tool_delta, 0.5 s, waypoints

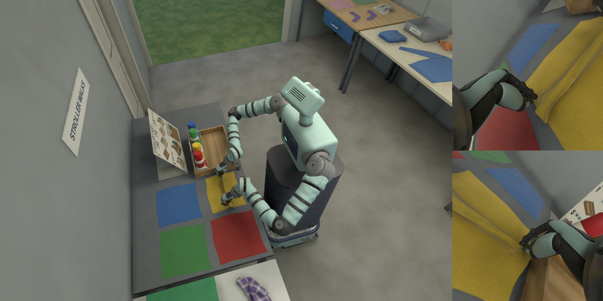R -115 1308 888, 0 100 0, -98 0 -18, 0, tips 12 43 101, 21 46 104, 1 44 106. L -80 1308 696, 0 100 0, 98 0 18, 0, tips 10 -39 101, 20 -38 104, 3 -46 106. Base. Camera 1356, -5 77 64, 100 7 0

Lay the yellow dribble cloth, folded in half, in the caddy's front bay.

R500500500t504521487i495484492m504489494 L504516503499501496566t501540503i499460501m500467500 B500500500
